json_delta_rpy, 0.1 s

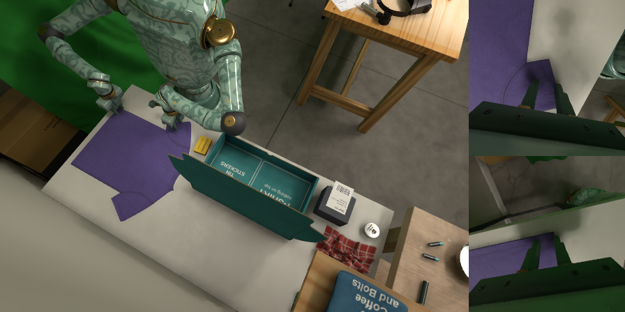R 390 -153 794, 0 0 -100, -100 1 0, 27. L 327 128 794, 0 0 -100, -100 0 0, 31. Base. Camera 756 622 1864, -36 -17 -92, -47 88 2

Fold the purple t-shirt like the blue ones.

{"right": {"position": {"x": 0.7, "y": -0.1, "z": -0.5}, "grip": 0.22}, "left": {"position": {"x": 0.8, "y": 0.3, "z": 0.0}, "rotation": {"roll": -0.2, "pitch": 0.0, "yaw": 0.0}, "grip": 0.25}}
